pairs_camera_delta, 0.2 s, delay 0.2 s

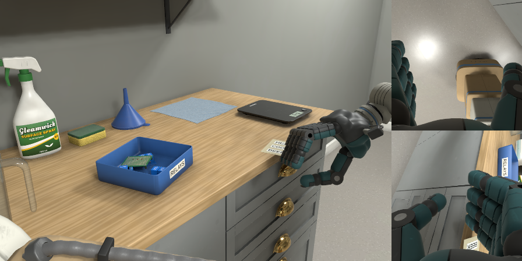R 248 87 781, -79 61 1, -61 -79 -4, 34, tips 0 -32 180, 43 28 183, 14 28 183, -14 28 183, -43 28 183. L -111 331 247, 3 93 36, -3 -36 93, 156, tips 0 97 180, 43 -93 183, 14 -93 183, -14 -93 183, -43 -93 183. Camera 382, -3 -93 -36

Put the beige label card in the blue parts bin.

R: position x=+28 y=+27 z=+20 rotation rx=+3.3 ry=+14.7 rz=+3.5 grip=+1 thumb thumb_x=+0 thumb_y=+0 thumb_z=+0 index index_x=+0 index_y=+0 index_z=+0 middle middle_x=+0 middle_y=+0 middle_z=+0 ring ring_x=+0 ring_y=+0 ring_z=+0 little little_x=+0 little_y=+0 little_z=+0 | L: position x=+0 y=+0 z=+0 rotation rx=-0.1 ry=+0.0 rz=+0.0
